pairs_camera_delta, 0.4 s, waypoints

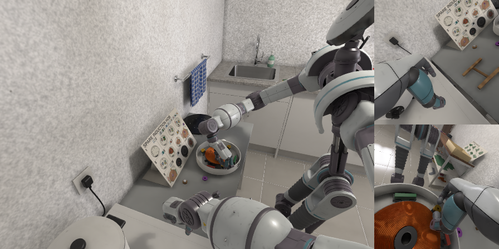R 210 241 1189, 4 82 56, 58 44 -68, 14, tips 24 33 133, 26 81 135, 9 54 92. L -35 378 778, 4 83 56, 77 33 -54, 50, tips 21 -10 153, 21 -106 155, 8 -54 93. Base. Camera 1702, -4 -83 -56

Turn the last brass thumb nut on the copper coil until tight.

R: position x=+1 y=+3 z=+2 rotation rx=+0.9 ry=+2.5 rz=+2.0 grip=-3 thumb thumb_x=+0 thumb_y=-1 thumb_z=+0 index index_x=+1 index_y=-8 index_z=+0 middle middle_x=-1 middle_y=+0 middle_z=+1 | L: position x=-1 y=+0 z=+0 rotation rx=+0.0 ry=+0.5 rz=+0.0 grip=-1 thumb thumb_x=+0 thumb_y=+0 thumb_z=+0 index index_x=+0 index_y=+0 index_z=+0 middle middle_x=+0 middle_y=+0 middle_z=-1 | base forward=+0 left=+0 turn_left=+0.0
